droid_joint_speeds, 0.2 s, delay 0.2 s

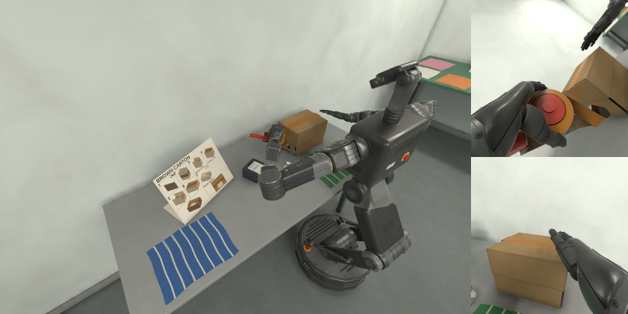R joints 26 72 -52 136 -1 -34 107, 406 -163 999, 35 60 -72, 92 -8 38, 29, tips 56 104 74, 27 143 97, 5 153 103, -18 145 97, -40 123 85. L joints 52 82 -71 124 67 1 -6, 444 214 1041, 58 -34 -74, -41 65 -63, 96, tips 16 8 123, 21 -112 120, 5 -110 126, -12 -107 122, -28 -106 101. Torso joints 348. Base. Camera -389 914 1876, 67 -33 -67, -50 -86 -8

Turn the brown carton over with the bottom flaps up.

[-0.42, -0.16, 0.35, -0.32, -0.50, 0.44, 0.84, 0.70, 0.000, 0.000, 0.000, 0.000, 0.000, 0.000, 0.000, 0.000, 0.000, 0.000, 0.000, 0.000, 0.000, 0.000, 0.000, 0.11, 0.38, -0.42, 0.19, 1.25, 0.22, -0.74, 0.07, 0.000, 0.000, 0.000, 0.000, 0.000, 0.000, 0.000, 0.000, 0.000, 0.000, 0.000, 0.000, 0.000, 0.000, 0.000, -0.003, 0.000, 0.000, 0.00]
